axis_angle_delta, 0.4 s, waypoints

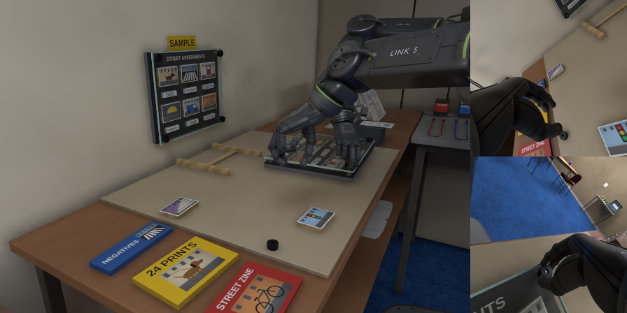R 370 4 57, 0 0 -100, -34 94 0, 14, tips 12 27 104, 20 52 105, 5 54 105, -9 36 47, -18 35 43. L 481 322 170, 0 0 -100, -100 0 0, 25, tips 12 -20 104, 20 -58 106, 5 -59 105, -8 -34 55, -18 -33 50. Base. Camera 391 951 394, 30 -90 -32, -95 -31 -2

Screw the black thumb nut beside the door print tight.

right position: 0.0 0.0 0.0; rotation: -0.16 -0.10 -0.98 0.2; gripper: 1.3; thumb: 0.0 -0.1 0.0; index: 0.0 0.1 0.0; middle: 0.0 0.0 0.0; ring: 0.0 0.0 0.0; little: 0.1 -0.1 0.0
left position: 0.0 0.0 0.0; rotation: 0.95 -0.30 -0.03 0.1; gripper: 2.5; thumb: 0.0 0.0 0.0; middle: 0.0 0.0 0.1; little: 0.0 0.0 0.0
base: 0.0 0.0 0.0
